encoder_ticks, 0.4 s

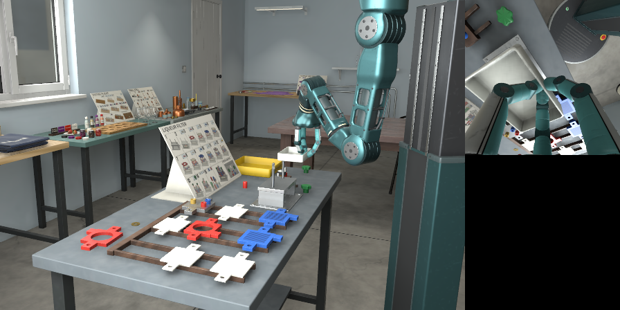R joints 60 0 138 -20 -102 -161, 193 -271 985, -3 2 -100, -1 100 2, 0, tips 0 -7 150, 9 5 152, -6 3 151. Torso joints 756. Base. Camera 615 1201 1316, -11 -97 -22, -99 11 1
2730,2044,3615,1826,886,213,0,0,-7,150,9,5,152,-6,3,151,756,0,0,2048

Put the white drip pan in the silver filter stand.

2786,1852,3535,1857,1159,248,27,0,14,137,-22,-13,126,22,-13,127,756,0,0,2048
